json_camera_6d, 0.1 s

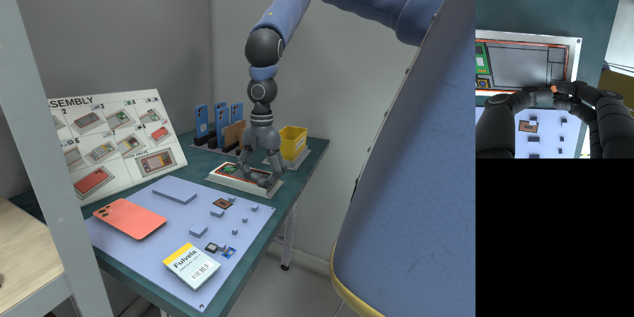R 66 70 694, 2 92 38, 87 17 -46, 1, tips 0 -14 159, 15 11 160, -15 8 159. Camera 366, 1 -92 -39
{"arm": {"position": [0.066, 0.070, 0.694], "rotation": [0.489, -0.339, 0.804, 0.872, 0.173, -0.458], "gripper": 0.001, "thumb": [0.000, -0.014, 0.159], "index": [0.015, 0.011, 0.160], "middle": [-0.015, 0.008, 0.159]}}

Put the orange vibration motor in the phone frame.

{"arm": {"position": [0.066, 0.070, 0.694], "rotation": [0.489, -0.338, 0.804, 0.872, 0.173, -0.458], "gripper": 0.004, "thumb": [0.000, -0.016, 0.159], "index": [0.015, 0.013, 0.160], "middle": [-0.015, 0.010, 0.159]}}
